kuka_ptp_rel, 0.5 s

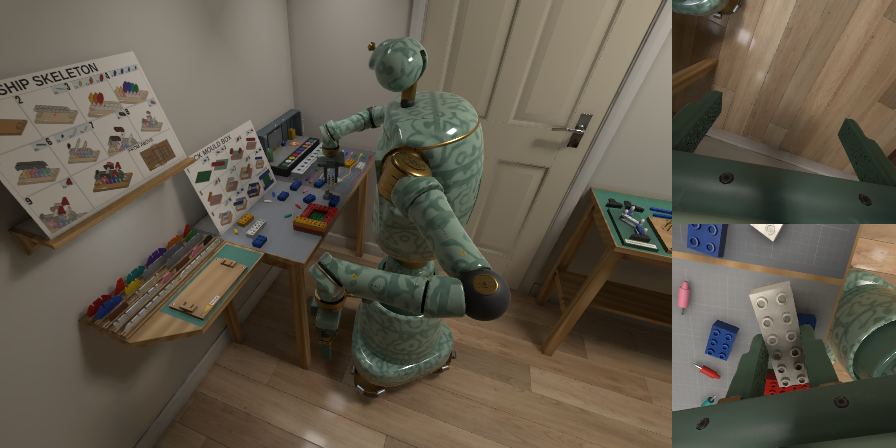R joints 52 61 -58 134 106 -119 4, 354 -255 92, 0 -1 -100, -98 -19 0, 31. L joints -62 54 55 135 100 -101 45, 215 469 84, 0 0 -100, 0 100 0, 110. Torso joints 281. Base. Camera 121 941 792, 14 -78 -61, -98 -18 0

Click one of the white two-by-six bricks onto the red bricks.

R: PTP_REL {A1 12.20, A2 -24.79, A3 -16.98, A4 -2.72, A5 2.36, A6 -8.47, A7 44.03}
R: GRIP(1.1)
L: PTP_REL {A1 -0.15, A2 -0.13, A3 0.40, A4 0.26, A5 0.24, A6 -0.20, A7 0.12}
SET_torso({t1 -1.2})
